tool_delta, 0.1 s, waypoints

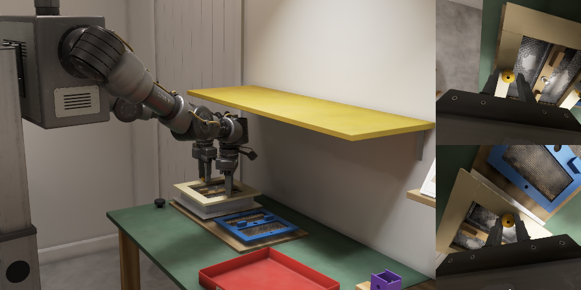R 38 598 1759, 0 100 0, -18 0 -98, 25. L -49 596 1910, 0 100 1, 50 1 -87, 37. Base. Camera 1456, 0 24 97, 100 0 0

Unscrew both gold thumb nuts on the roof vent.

R501499501500500501476 L501500500500500499500 B501500500
